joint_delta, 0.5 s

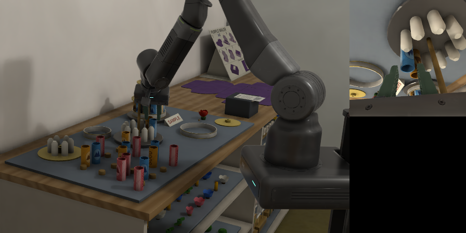R joints 35 49 101 -58 31 -63, 413 -408 101, -8 -47 -88, 98 -18 0, 31. Torso joints 474. Base. Camera 524 1281 595, -11 -95 -28, -99 9 5

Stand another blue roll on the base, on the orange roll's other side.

R371516361833704580504 B500500500
